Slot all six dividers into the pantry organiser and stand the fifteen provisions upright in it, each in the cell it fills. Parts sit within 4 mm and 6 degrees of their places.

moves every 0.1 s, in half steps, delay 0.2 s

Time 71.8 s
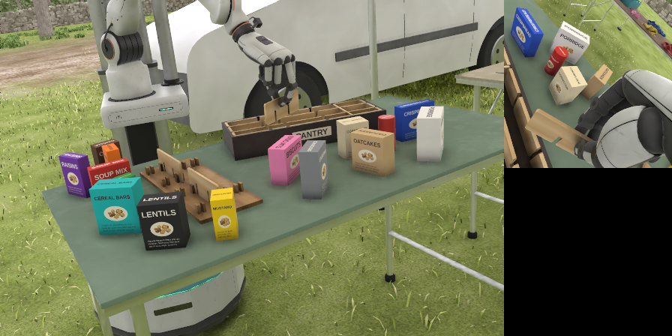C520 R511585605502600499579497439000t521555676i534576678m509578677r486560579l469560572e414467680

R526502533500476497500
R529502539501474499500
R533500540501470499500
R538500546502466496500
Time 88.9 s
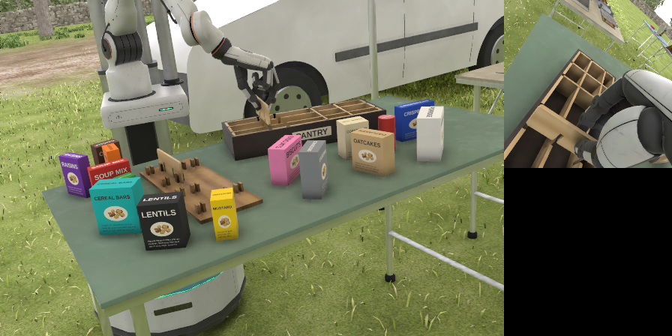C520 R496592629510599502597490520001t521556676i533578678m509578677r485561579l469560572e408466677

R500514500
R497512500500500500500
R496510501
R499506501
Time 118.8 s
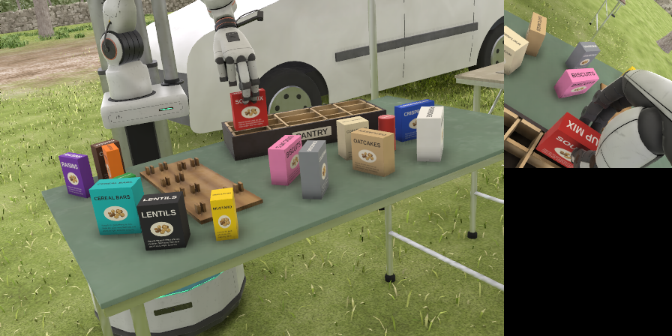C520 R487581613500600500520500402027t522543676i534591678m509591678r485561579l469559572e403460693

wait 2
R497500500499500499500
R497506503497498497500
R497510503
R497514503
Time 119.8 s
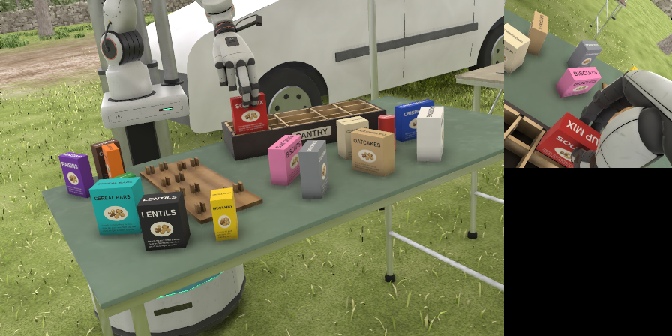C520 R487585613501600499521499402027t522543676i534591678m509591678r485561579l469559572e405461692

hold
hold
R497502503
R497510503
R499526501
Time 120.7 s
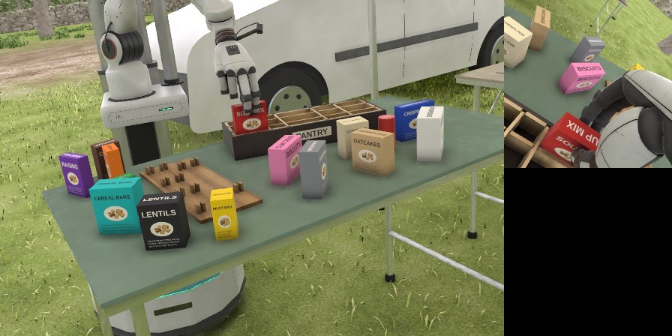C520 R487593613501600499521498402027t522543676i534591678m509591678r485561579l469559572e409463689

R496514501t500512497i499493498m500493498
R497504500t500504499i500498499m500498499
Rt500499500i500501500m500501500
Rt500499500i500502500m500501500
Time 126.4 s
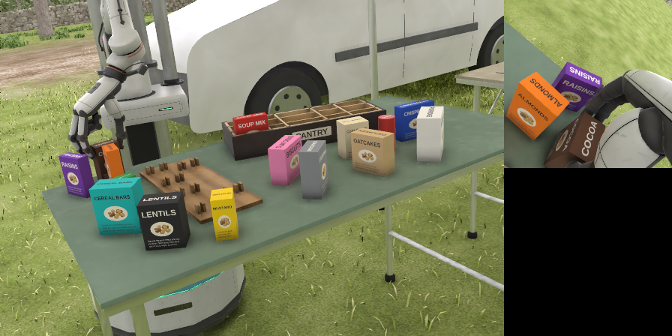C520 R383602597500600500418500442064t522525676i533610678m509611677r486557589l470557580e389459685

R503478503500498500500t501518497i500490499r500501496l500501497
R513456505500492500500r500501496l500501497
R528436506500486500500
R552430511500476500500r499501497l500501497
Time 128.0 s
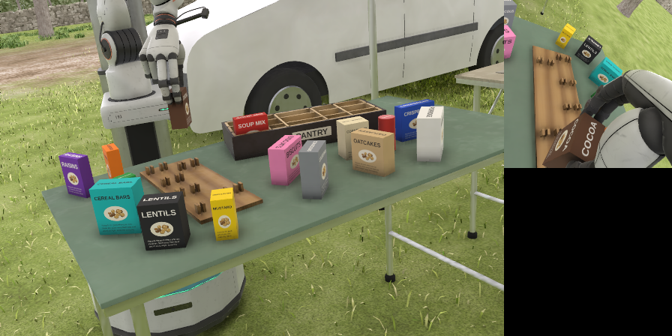C520 R443572612498600500499500400063t522525676i534609678m509609678r485560580l469560572e379456711

R604480537502452496500
R602488538502452496500
R604494539502452496500
R602496541502452496500
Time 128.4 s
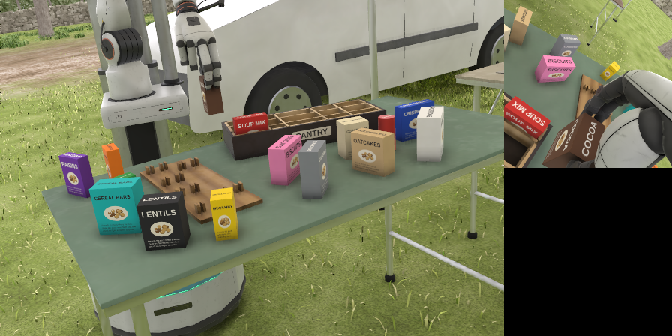C520 R466567619498600500534500406063t522525676i534609678m509609678r485560580l469560572e381456708

R598498539502454496500
R588500538502456496500
R584500536502458496500
R576502533502462496500
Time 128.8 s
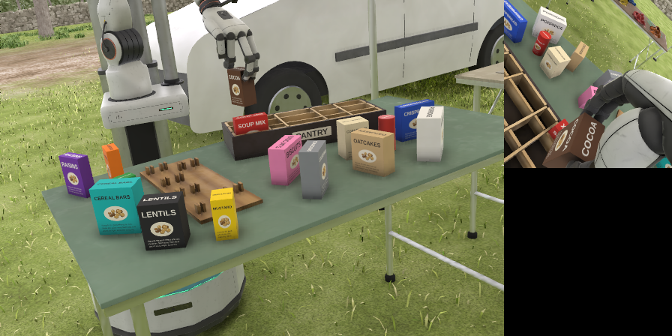C520 R488567628499600500565501424063t522525676i534609678m509609678r485560580l469560572e389457703

R569506531502464496500
R567510530500466497500
R564512530500468497500
R564514530503466497500
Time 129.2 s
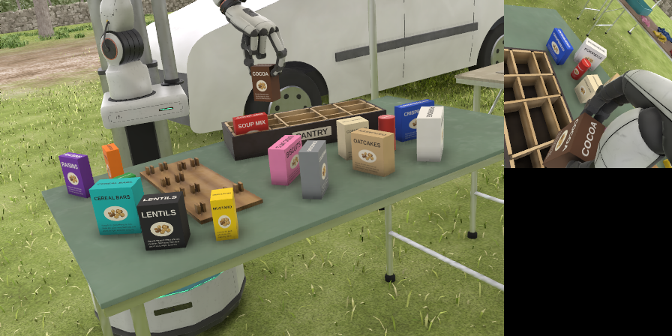C520 R505568635499600500584501446063t522525676i534609678m509609678r485560580l469560572e398458698

R564514530503466497500
R567516533502466496500
R570516536502462496500
R575518536500458497500
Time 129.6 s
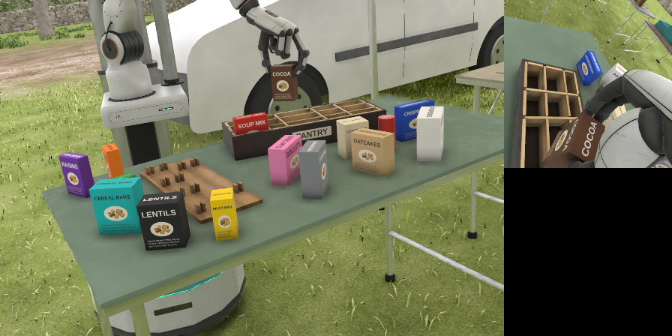C520 R519571642498600500595501469063t522525676i534609678m509609678r485560580l469560572e408461693

R581518539501456499500
R581524539503456497500
R573528536502460496500
R550526524502472496500
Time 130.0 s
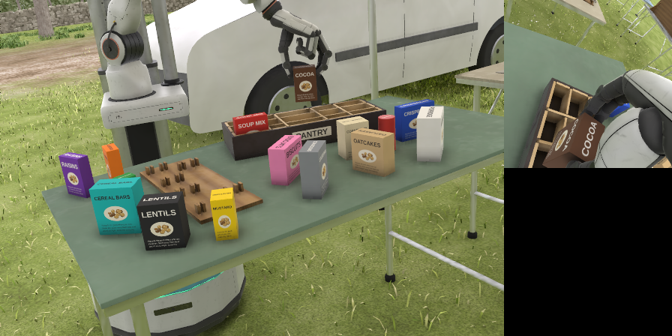C520 R537576650498600499600502502063t522525676i534609678m509609678r485560580l469560572e423469687

R528520515503484497500
R511510506
R501504501
R497498500500500497500
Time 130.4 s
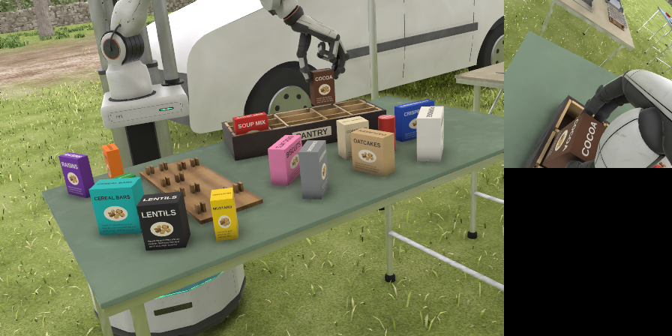C520 R547581655499600500598501520063t522525676i534609678m509609678r485560580l469560572e431475684

hold
hold
R497500500
R497502500
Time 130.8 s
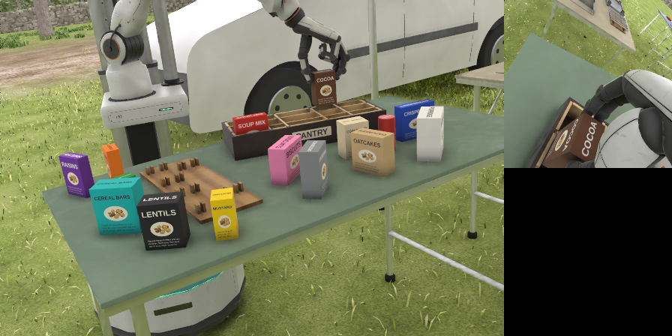C520 R547581655500600500598500521063t522525676i534609678m509609678r485560580l469560572e431474684

R497506500499502499500
R497510500
R497514500497500500500
R497514500
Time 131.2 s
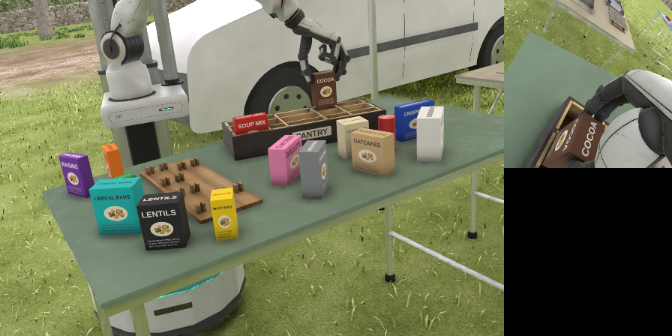C520 R547583654500600499598500520063t522525676i534609678m509609678r485560580l469560572e431475684

R497510503
R499504501
hold
R497498500
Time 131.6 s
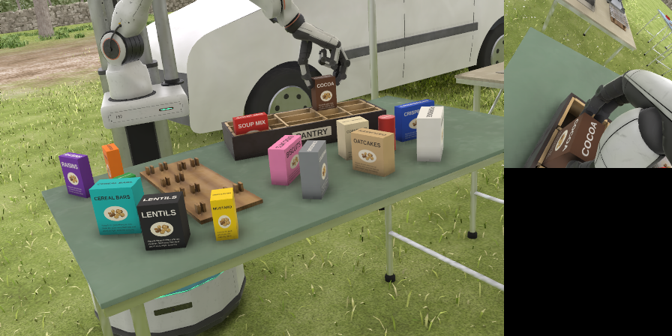C520 R547586654500600498598500520063t522525676i534609678m509609678r485560580l469560572e432475684

hold
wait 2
Rt502518497m499490497r500501499
hold
R497496503
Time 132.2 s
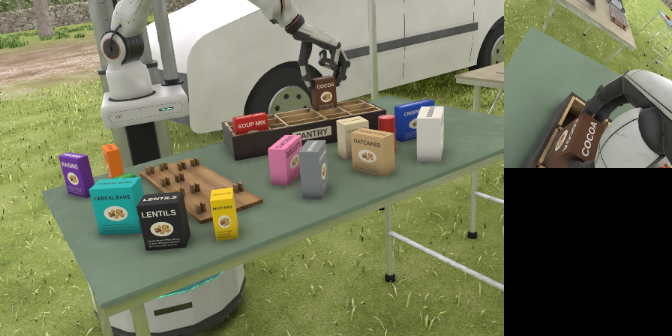C520 R547586654500600498598500520063t522525676i534609678m509609678r485560580l469560572e432475684

hold
hold
hold
R497502500
R497508500500498500500
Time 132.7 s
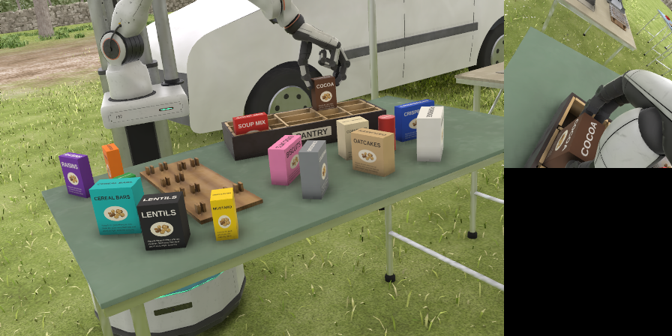C520 R547586654500600498598500520063t523525677i534609678m509609677r486561579l469560572e432475684

R497524500503498500500
R500538500503498500500
R499546499t500518497i499491499m500491498
R497544500
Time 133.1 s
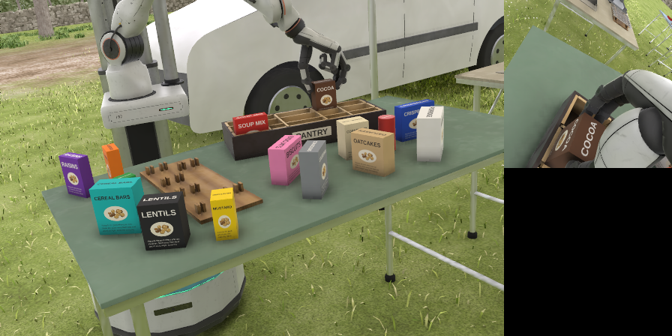C520 R547592654500600499598500521063t523525677i534609678m509609677r486561579l469560572e434478682

R496530501
R499514501t500514498i499493499m500493498
R499502501t500505500i500498500m500498500
Rt500499500i500501500m500501500
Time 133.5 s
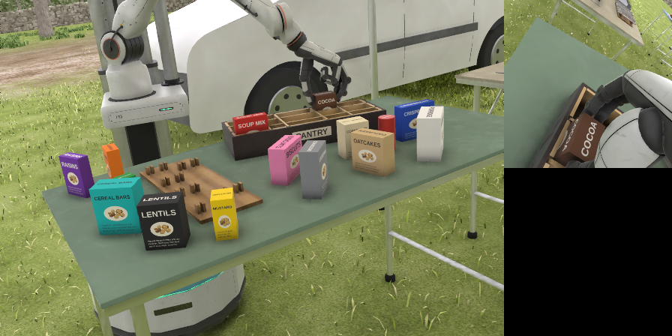C520 R547599654500600499598500522063t522525676i534609678m509609677r486561579l469560572e436480681

Rt500499500i500501500m500501500
Rt500499500i500502500m500501500
Rt500498500i500502500m500502500
Rt500495500i500505500m500505500r500499502l500499502
Rt500495500i500504500
Ri500502500m500502500r500497509l501497507
Rr500498506l502496506
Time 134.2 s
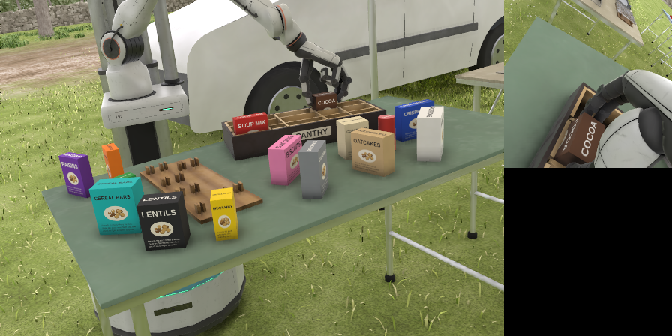C520 R547599654500600499598500522074t522520677i534614678m509614678r486560580l469559573e437480681

R497496500t499500500l501498507
R497482500r500500503l501499505
R497464500t499503500i500497500m500498500r500499507l500500505
R493444490500502500500t500505500i500495500m500495500
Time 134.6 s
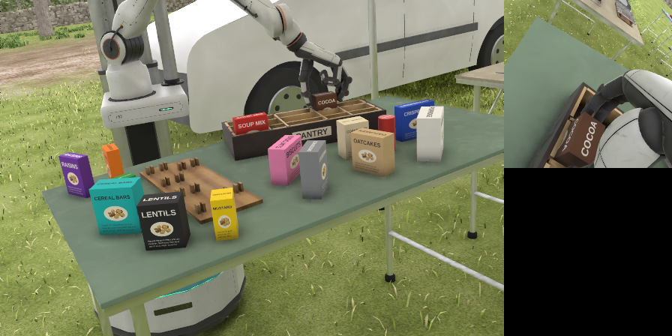C520 R547599654500600499598500522077t522517677i534615678m509615678r486558587l469555581e436480681

R487438474500506500500t500505500i500495500
R476452446500512500500t500504500i500495500m500495500
R467474421500516500500t500504500i500496500m500496500l501500500
R460492406500518500500t500499500i500499500m499500500
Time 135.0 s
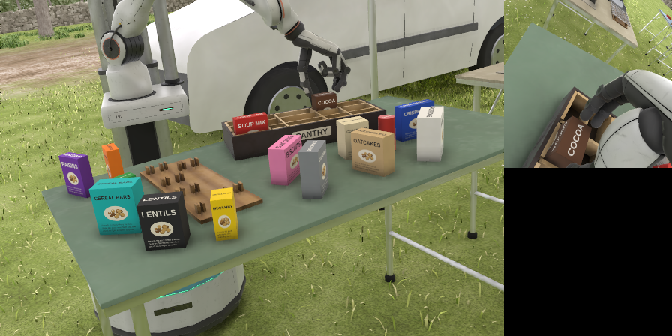C520 R545588650500600499598500518067t521522677i534610678m509611678r486557594l469555585e431476681

R456500401500520500500t500505500i500497500m500498500r500501499l501500499
R456504401500522500500t500502500i500499500r500501500l501500500
R456502398499522501500t500505500i500497500r500500499l500500499
R457502400499520501500t500500499i499500500r500500501l500500501
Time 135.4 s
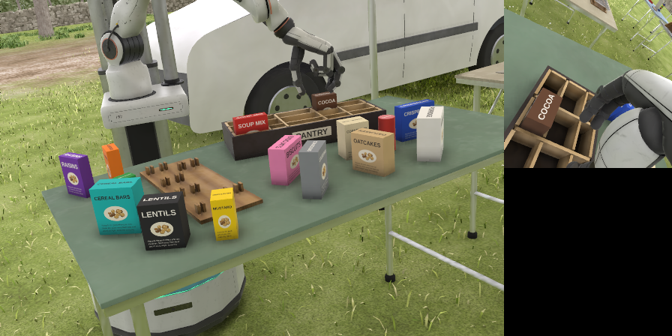C520 R536586629500600500600500504061t521525677i534607678m509608678r486557593l470555584e427476675

R457502400500520500500t500499500i500501500
R457504400499522501500t500499500i500501500
R456502398497522500500
R457502400497520500500l500500499
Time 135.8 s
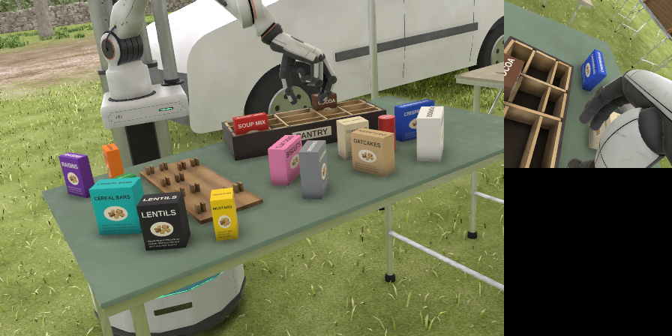C520 R527587606500600501599500487059t521526676i533607678m509607678r486557594l470555585e425479667

R457502400497520500500
R456502398499522501500
R456502401500522500500
R459502404497520500500
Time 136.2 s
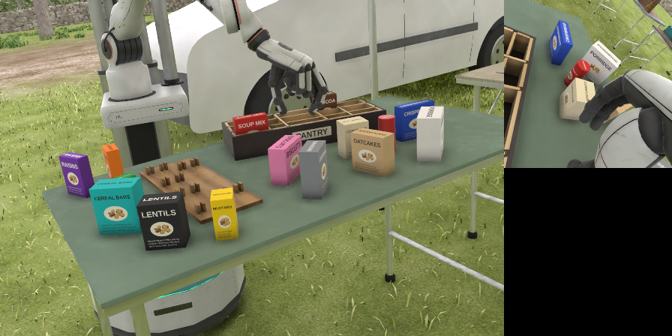C520 R518588583500600501596500472059t521526677i534607678m509607678r486557594l469555585e423483659

R463502411497518500500
R472500433497514500500
R481500460497510500500
R491498481
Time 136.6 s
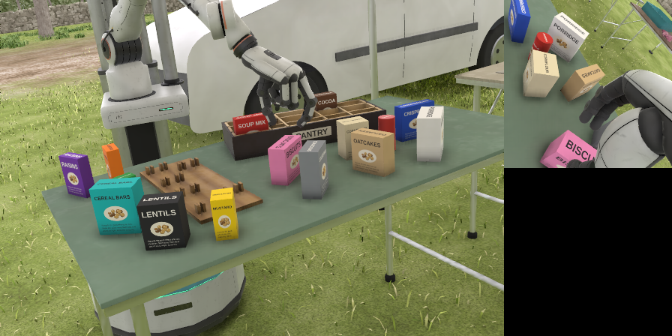C520 R509589563500600501591501458059t521526677i534607678m509607678r486557594l469555584e422490651

hold
hold
hold
hold
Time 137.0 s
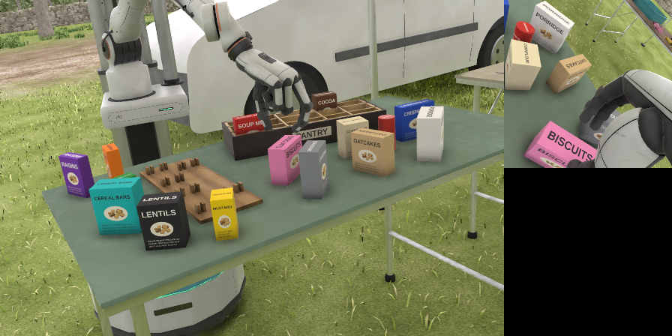C520 R508590559500600501589500455059t521526677i534607678m509607678r486557594l469555584e421490650

R497502503
R497508503
R497518503
R499528501
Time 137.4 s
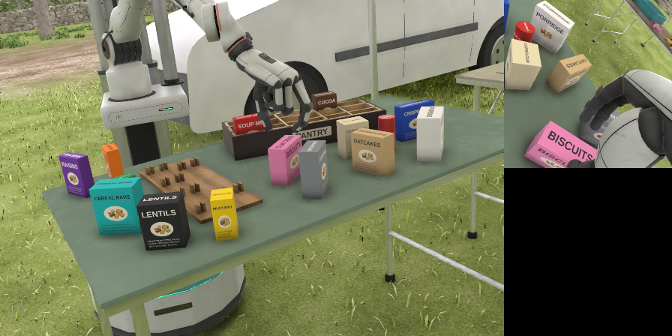C520 R508590559500600500589500455059t521526677i534607678m509607678r486557594l469555584e421491650

R499536501
R499538501t500503500i500497500m500498500
R497536503i500499500m500499500r500500499
R497532503t500509499i500496500m500496500r500500497l501501498
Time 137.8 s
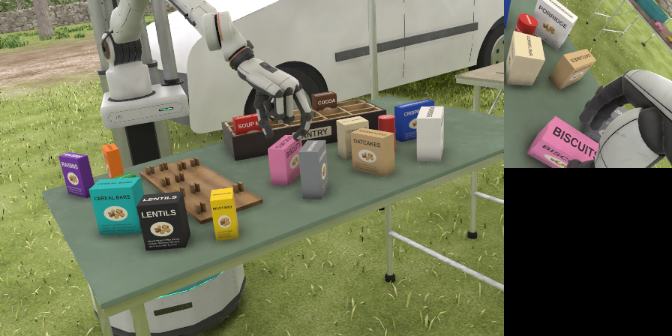C520 R508597559500600500589501455059t521527677i534607678m509607678r486557594l469555584e423493648

R499522501t500501500i500499500m499500500r500500499l501500500
R499512501t500506499i500496499m500497499r500500499l501500499
R497504503t500497500i500499500m500499500r500500501l500500501
Ri500501500r500500501l500500501
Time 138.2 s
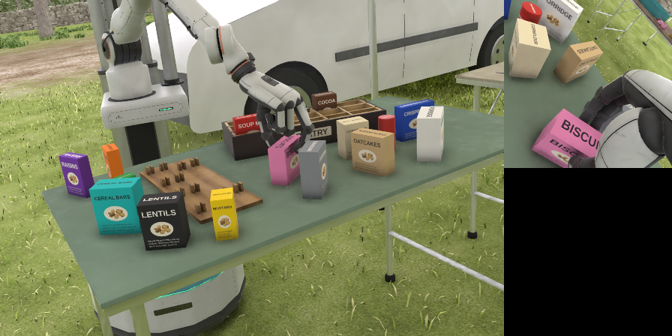C520 R508604559500600500589500455050t522532676i534603678m509604678r486557593l470556584e424496647

Ri500501501
Rt500501500i500498500m500498500
Rt500504500i500495500m500496500
Ri500494500
